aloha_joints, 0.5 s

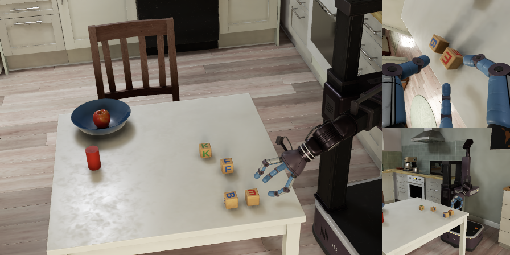R joints 66 41 45 -35 -48 -134, 239 -673 76, -11 -79 -61, 8 60 -79, 65, tips 0 -40 146, 36 20 146, -35 20 147. Torso joints 475. Camera 1657 -1276 1280, -82 21 -54, 28 96 -5
[1.146, 0.041, 0.045, -0.612, -0.836, -2.339, 0.46, 0.000, -0.040, 0.146, 0.036, 0.020, 0.146, -0.035, 0.020, 0.147, 0.475]

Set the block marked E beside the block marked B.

[1.104, 0.024, 0.029, -0.741, -0.799, -2.224, 0.46, 0.000, -0.040, 0.147, 0.035, 0.020, 0.146, -0.035, 0.020, 0.147, 0.473]
